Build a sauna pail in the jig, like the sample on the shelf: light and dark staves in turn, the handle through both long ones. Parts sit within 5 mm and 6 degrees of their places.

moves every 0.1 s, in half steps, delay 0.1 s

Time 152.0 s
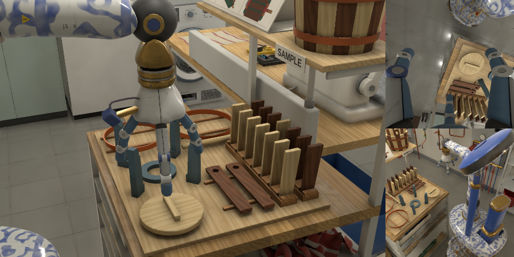C527 R485607423500600500483500599142t500418647i571541647m429541647e403545414

hold
R500498500t500506500i495497500m505497500
R500496500t500512500i490494500m510494500
R500494500t500511500i490494500m510494500
Rt500509499i491495499m509495499
Rt500506500i491495500m509495500
Rt500505500i490495500m510495500
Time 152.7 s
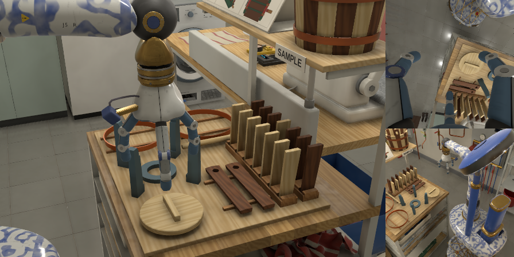C527 R485606423500600500483500599118t500432647i558533647m442533647e403545414

Rt500506500i490494500m510494500
Rt500507500i490494500m510494500
Rt500508500i490494500m510494500
Rt500508500i490494500m510494500
Rt500508500i490494500m510494500
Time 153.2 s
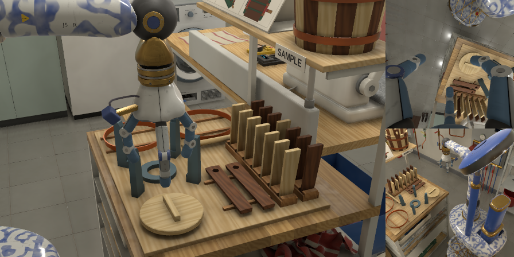C527 R485606423500600500483500599089t500443647i543525647m457525647e403545414

Rt500508500i490494500m510494500 B500501501
Rt500508500i489494500m511494500 B501507504
Rt500511500i489494500m511494500 B503517509
Rt500512500i489494500m511494500 B506528515
Rt500512500i495497500m505497500 B507537520
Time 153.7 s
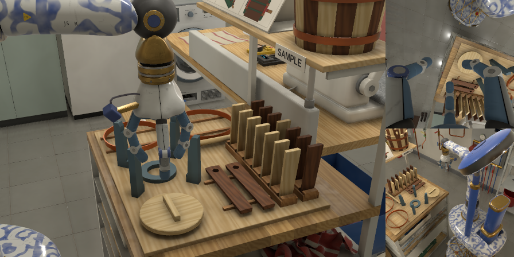C527 R484606430500600500481500598056t500457647i528516647m472516647e403545422

Rt500512500i496497500m504497500 B508544525
Rt500512500 B509549528
Rt500505498i491495497m509495497 B509553529
Rt500515494i478488489m522488489 B509553529
Rt500502499i497499499m503499499 B509550528
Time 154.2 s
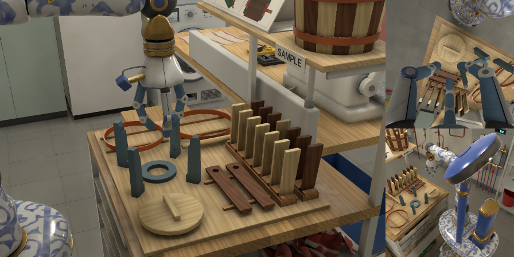C527 R482606469500600500471500596031t500473646i519511646m481511646e402545453

Rt500510497i492495496m508495496 B508546526
Rt500496503i512507505m488507505 B507539522
B505530517
Ri510506504m490506504 B504520511
B502509505
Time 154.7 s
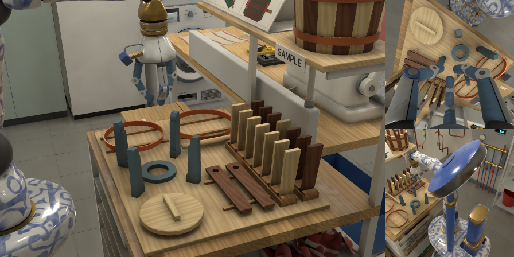C527 R477606500500600499463501593029t500476646i519511645m481511645e399545475

hold
hold
hold
hold
R500496500
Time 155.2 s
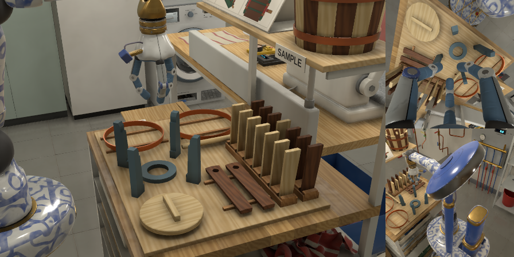C527 R476606501500600500463500593034t500475646i521512646m479512646e399545476

R500486500e500486500
R500470500e500468500
R500456500e500458500
R500450500e500458500
R500452500e500460500
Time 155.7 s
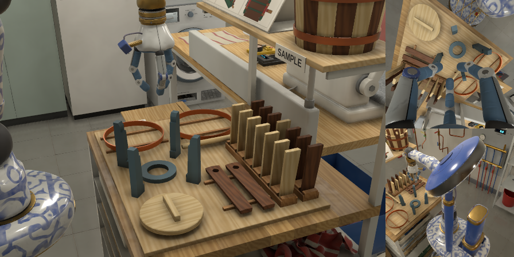C527 R477598501500600500463500593034t500475646i521512646m479512646e399537476

R499458498e500460500
R500464500e500460500
R500472500e500460500
Re500476500
hold
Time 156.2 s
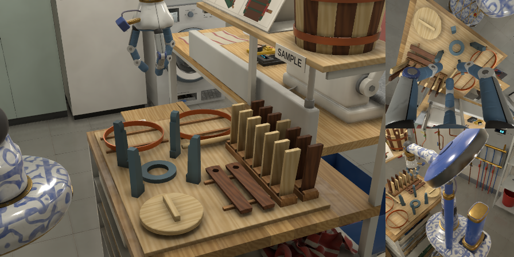C527 R476588501500600500463500593034t500475646i521512646m479512646e399527476

hold
hold
hold
R501506495500506500500
R504518486500516500500
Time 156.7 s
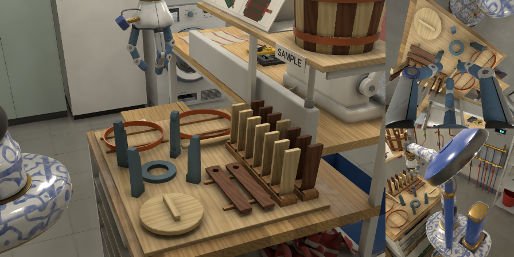C527 R476589501500600500465500594034t500475646i521512646m479512646e399528476

R508536474501530502500
R511552464501544502500
R515570450500560500500
R518584439498572501500
R520590433498576501500
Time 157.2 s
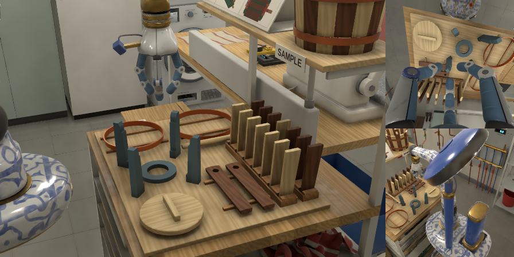C527 R480605489499600500511500599034t500475646i521513646m479513646e402528474

R520594431500580500500
R519594432500580500500
R517594433499580498500
R515588438499576498500
R513580446499568498500
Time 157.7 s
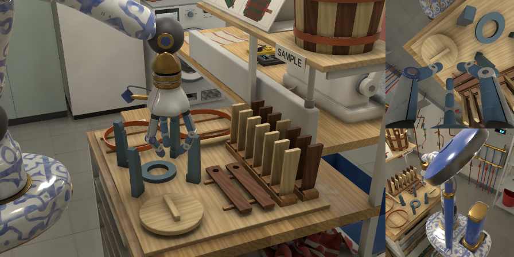C527 R485632471499600501577500564034t500475646i521513646m479513646e412532468

R511566459498554497500
R508550474496538498500
R502536487497522499500
R501524497
R500514500
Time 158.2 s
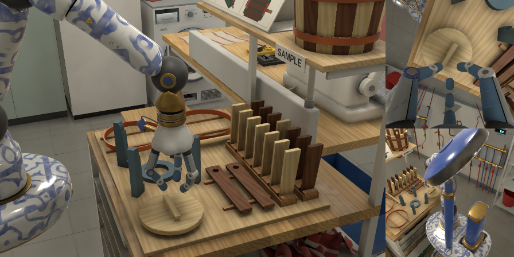C527 R487645464500600500593500537034t500475646i521513646m479513646e419536466

R500506500
R500504500
hold
hold
R500500500
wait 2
R498514501500502500500
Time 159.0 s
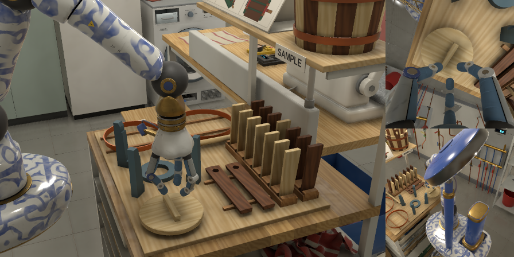C527 R487646464500600500593500537034t500475646i521513646m479513646e420536466

R497530502
R498542504
R498546504
R498538504
R498528501
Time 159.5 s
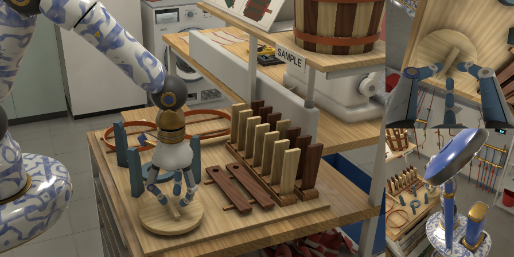C527 R486656465500600500593500537034t500475646i521513646m479513646e425539466

R500514500500500500500
hold
R500500500
hold
Rt500502500i498499500m502499500
Rt500504500i496498500m504498500
Rt500504500
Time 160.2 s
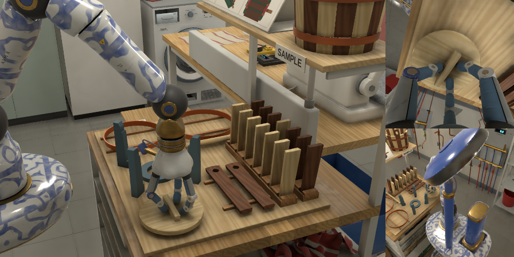C527 R486659465500600500593500537032t500476646i521512646m479512646e427540466

Rt500504500i496497500m504497500
Rt500499500i496497500m504497500
Ri496497500m504497500
Ri496498500m504498500
Ri496498500m504498500
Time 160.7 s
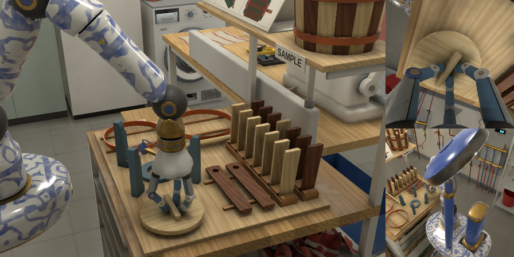C527 R486659465500600500593500537022t500478646i515508647m485508647e427540466

Ri496498500m504498500
Ri496497500m504497500
Ri495497500m505497500
Ri495497500m505497500
Ri497498499m505497499
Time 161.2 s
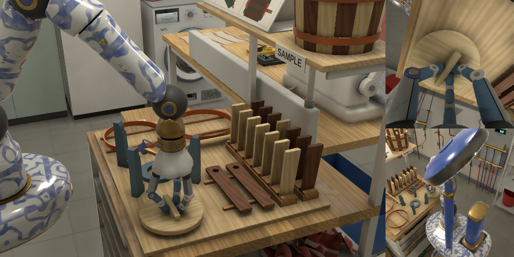C527 R486659465500600500593500537014t500477646i509506647m491506647e427540466

Ri500500499m505497499
Rt500508497i490494494m509494494
Rt500516493i481488486m518489486
R500496500t500522489i474485480m524485479
R500484500
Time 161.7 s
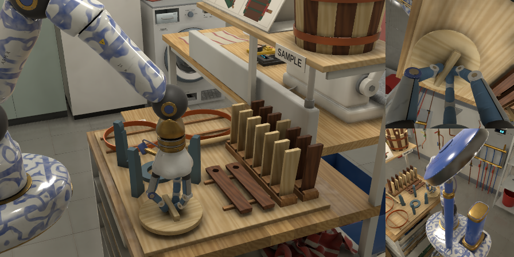C527 R486659465500600500593500537007t500478646i506503645m495503646e426540466

R501470502
R501448513
R501430530498500501500
R501414550
R502406564
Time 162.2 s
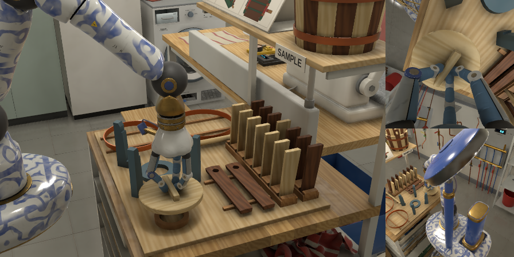C527 R486643472500600499593500537006t500479646i505503645m495503645e418535470

R497410571
R490420579
R479444588
R469472594
R465500596
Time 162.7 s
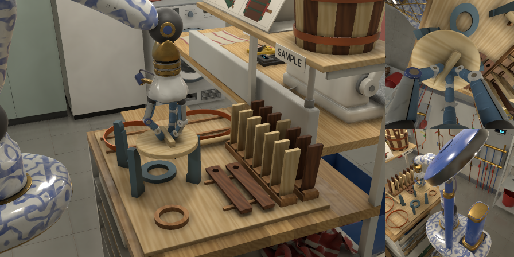C527 R482625495500600499593500536006t500479646i505503645m495503645e409531477

R463522597
R467540583
R475552565
R487558537504500500500
R496562514e532512500
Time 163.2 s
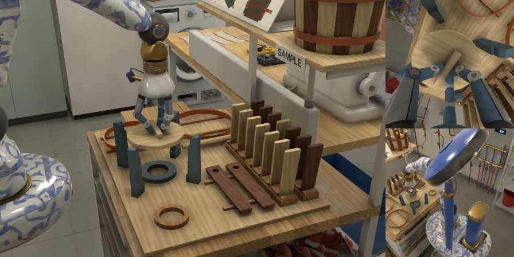C527 R474637515500600499593500536006t500479646i505503645m495503645e412532482

R499566503
R500566500
R500550500
R499528498
R499514498
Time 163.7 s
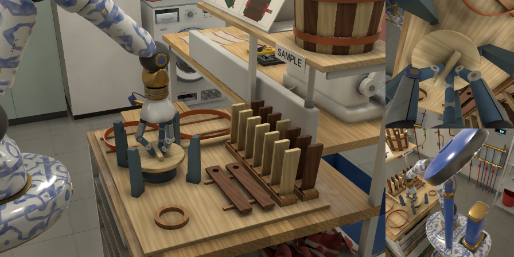C527 R474651515500600500593500537006t500479646i505503645m495503645e420536483

R500508500
R500504500
R499502498
hold
R500500500
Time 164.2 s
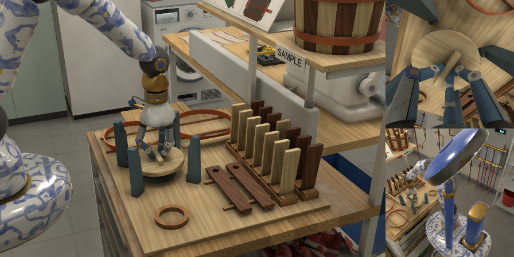C527 R474653515500600500593500537006t500479646i505503645m495503645e421536483

hold
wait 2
R501506502498498501500
R503514501498496504500
R503518501
R501520502498498501500
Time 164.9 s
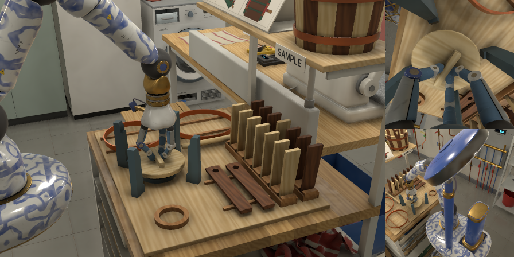C527 R474656515498600499592502538006t500479646i505503645m495503645e424538484

R500518500
R500514500
R500508500
hold
hold
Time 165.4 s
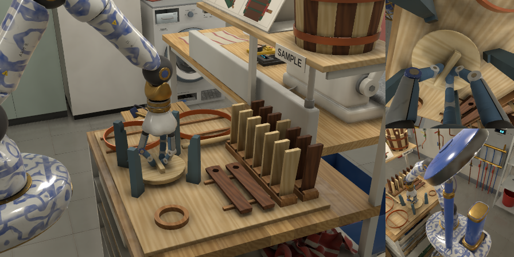C527 R474659515498600499592502539007t500479646i505503645m495503646e426539485

Rt500516493i482489487m518490486
Rt500505498i493496496m507496496
Rt500499500i501500500m499500500
Rt500499500i501500500m499500500
Rt500499500i501501500m499501500
Rt500498499i502501499m499501499
Rt500497499i502501499m498501499
hold
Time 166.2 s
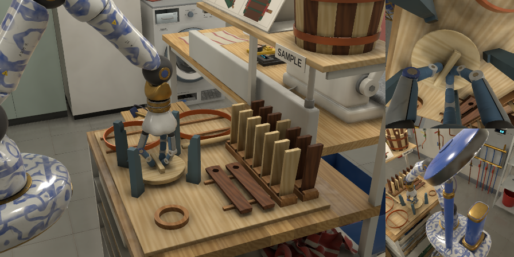C527 R474659515498600499592502539014t500475646i508505645m492505646e426539485

R500498500t500499500i504502500m496502500
R500486500t500501501i509505501m491505501
R500474500t500502501
R498466504500502500500t500503501
R495462512499506498500t500503500i503502501
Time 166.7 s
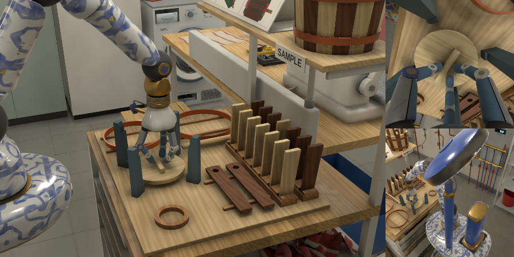C527 R474654516498600499592502538026t500475646i516510646m484509646e423537484

R488470535497516495500t500504500m498501500
R478480559495526491500
R471488581493534488500
R462492595491540484500
R448498599492542482500
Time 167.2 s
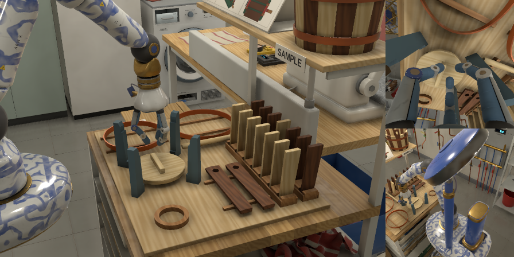C527 R468649533507599492599494513026t500479646i518511646m482510646e416536494

R437504599493544479500
R429506594495544475500
R425508591497544474500
R423510590497544471500
R422510589497544471500
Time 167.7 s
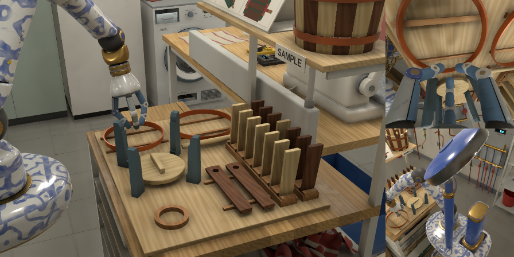C527 R449651559525595480592470473026t500479646i518511646m482511646e406539514

R427510581499542470500e463534572
R436510569500538472500
R454512552501530478500
R471512533500520484500
R486514515499510491500
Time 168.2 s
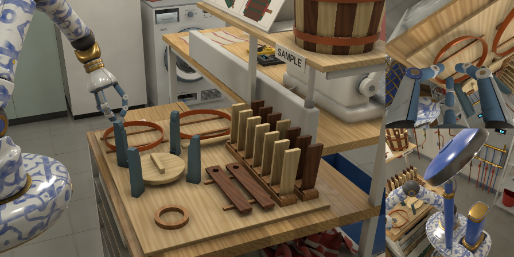C527 R434653575538587470570451448026t500479646i518511646m482511646e397549531

R496516505
R500512500
R500508500
hold
R500502500500502500500
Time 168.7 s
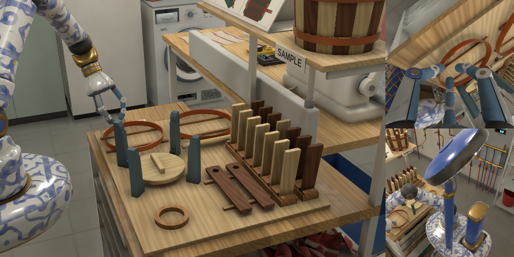C527 R433656576539587469569450447026t500479646i518511646m482511646e397550533

hold
hold
hold
R501514497
R501528497
R502530499
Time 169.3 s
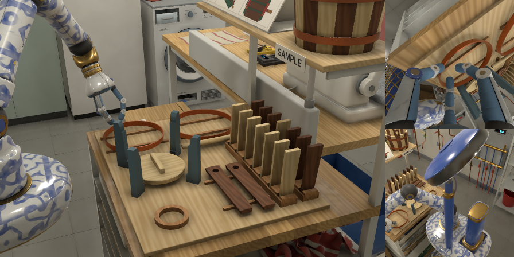C527 R433659576539587469568450446026t500479646i518511646m482511646e397552534

R502526499502500499500
hold
R500504500
hold
Rt500498501
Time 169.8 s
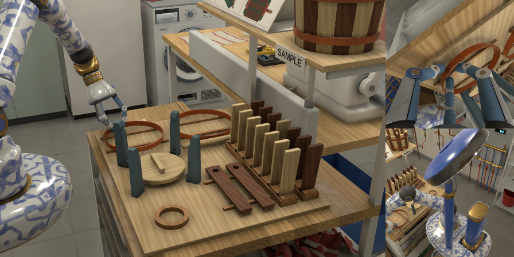C527 R434663576539587470568451446025t500481646i518511646m482511646e397553536

R500500500t500501501i498499500m502499500
Rt500503501i496497500m504498500
Rt500504500
Rt500505500i496497500m504498500
Rt500505500i496498500m504498500
Rt500499500i496498500m504498500
Rt500498500i496498500m504498500
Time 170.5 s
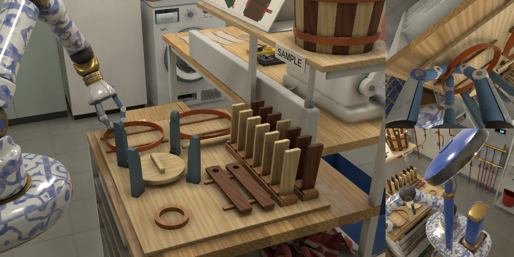C527 R434663576539587470568450446013t500486647i512507647m487508646e397553536

Ri496497500m504498500
Ri495497500m504497500
Ri495497500m504497500
Ri495497500m504497500
Rm504497500
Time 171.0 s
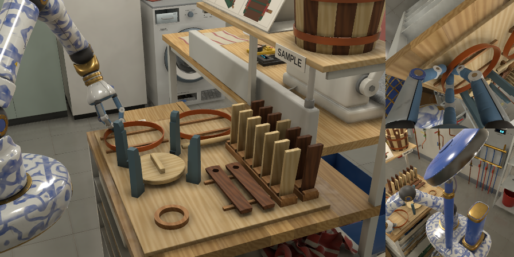C527 R434663576539587470568450446006t500484647i507504647m492504647e397553536

Rt500507497i491495494m508496495
Rt500520490i477487481m523488482
Rt500529482i466481467m533482468
Rt500529481i465480464m535481466
R500496500t500528481
R500486500
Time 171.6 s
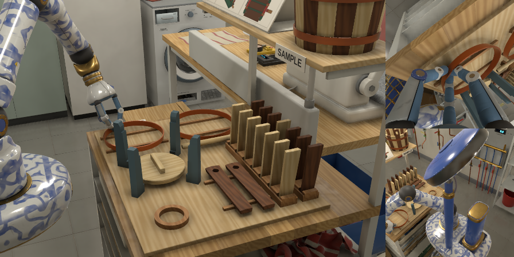C527 R434663576539587470568451446000t500489645i504502646m495502645e397553536

R502472499499500498500
R504458495495502496500
R509444492490506494500
R520428486485508490500
R531418478481512488500
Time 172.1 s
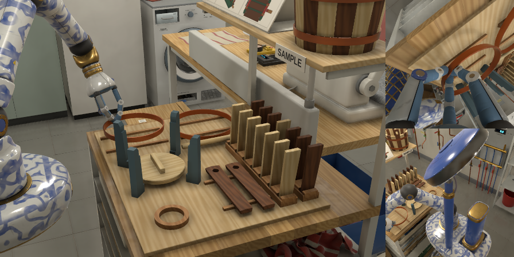C527 R435652575540584465565446446000t500489645i504502646m495502645e396550532

R538418469481514488500
R543426459485516490500
R549442444494520494500
R553454431501524497500
R554466421505526501500
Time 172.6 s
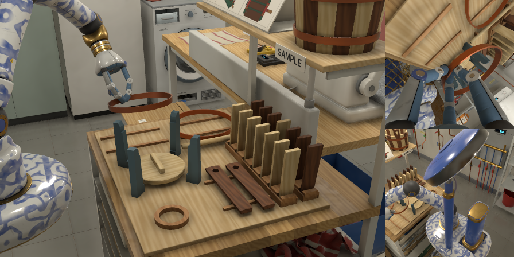C527 R447633563540577450552436443000t500489645i504502646m495502645e398544525

R553474416511528503500
R553478415514528504500
R550482418515528505500
R542488432514524504500
R531492450511518503500
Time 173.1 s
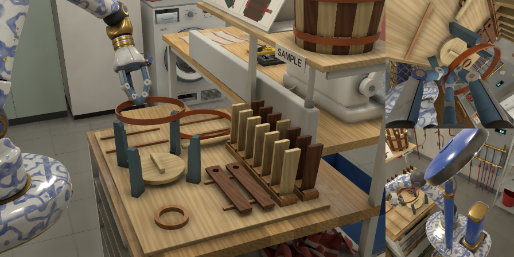C527 R461627540523585452537447424000t500489645i504502646m495502645e403537511

R515500473505510501500
R506506490500504500500
R501506497
R502506499499502498500
hold
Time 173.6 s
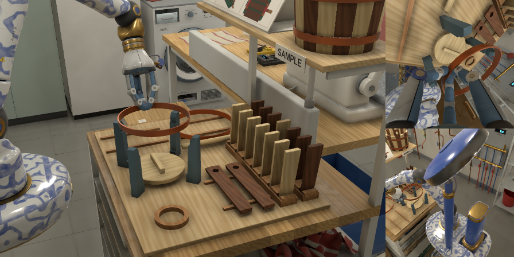C527 R464628535519587454532450419000t500489645i504502646m495502645e404536509

R500500500
R500500500
hold
hold
hold
hold
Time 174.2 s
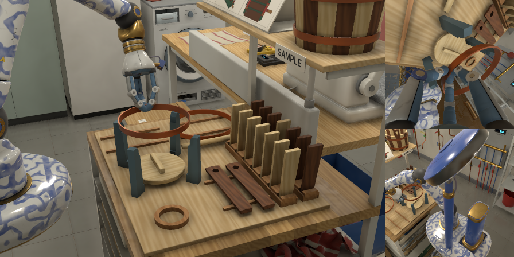C527 R465628535519587454531450419000t500489645i504502646m495502645e404537509

R499506498500498500500
R499514498502498499500
R499522498502498499500
R500528500
R500534500
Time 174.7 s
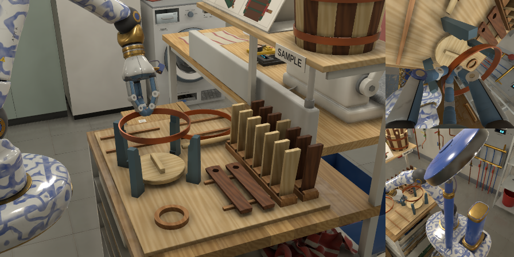C527 R465633534520587455533451419000t500489645i504502646m495502645e405537510

R500540500
R500544500
R500546500
R499548498
R499550498
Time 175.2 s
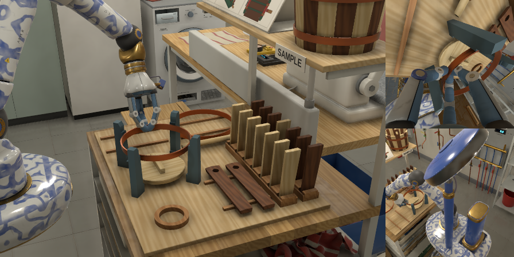C527 R464646534519587455533451419000t500489645i504502646m495502645e408541516

R500550500e518516515
R500546500
R500536500
R498526501
R500520500
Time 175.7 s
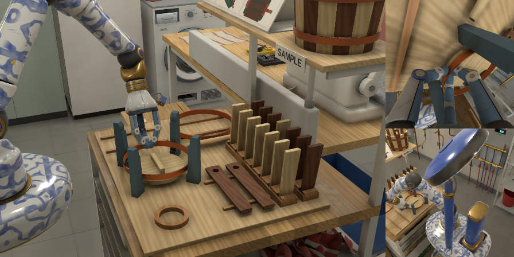C527 R464658534519587455533451419000t500489645i504502646m495502645e412546520

R500516500
R500508500
R500502500
hold
hold
R500500500500500500500t500524484i469483469m530484471
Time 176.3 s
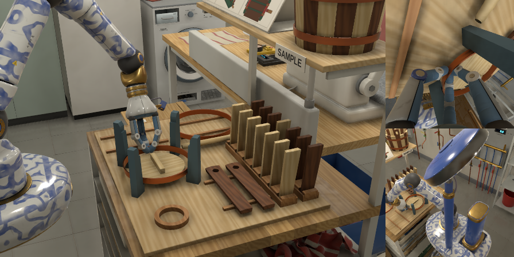C527 R465660534519587456533452419000t500489645i504502646m495502645e412547521

Rt500511493i485492486m515492487
Rt500496500i506504498m495504499
Rt500490502i514508501m487508501
Rt500490503
Rt500492502i510505502
Rt500498500
